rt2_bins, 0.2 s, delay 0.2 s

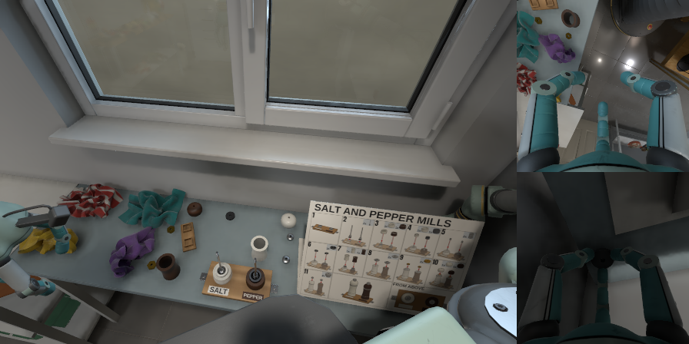R 248 -721 36, 1 1 -100, 97 26 1, 29, tips 0 -23 146, 19 11 146, -20 11 146. L 373 238 381, 1 0 -100, -92 -40 0, 60, tips 0 38 147, 33 -19 147, -33 -19 146. Base. Head -21 44. Camera 101 -31 751, 67 -26 -70, -36 -93 0

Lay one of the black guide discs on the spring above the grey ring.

0 125 129 160 131 134 144 229 128 128 128 128 128 128 128 128 128 128 128 128 128 128 128 148 128 128 128 128 128 128 128 128 128 128 128 128 128 128
